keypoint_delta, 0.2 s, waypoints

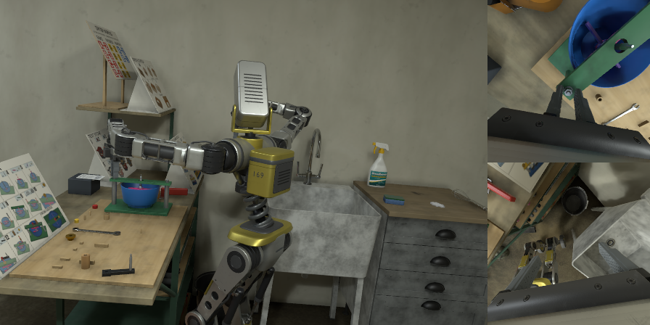R 18 283 1916, 0 100 0, 56 0 83, 110. L -515 422 1579, 0 100 0, 58 0 -82, 22. Base. Camera 580, 2 20 98, 100 -9 0

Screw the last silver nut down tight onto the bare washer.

R500500500 L500499500517500531482500469 B500500500
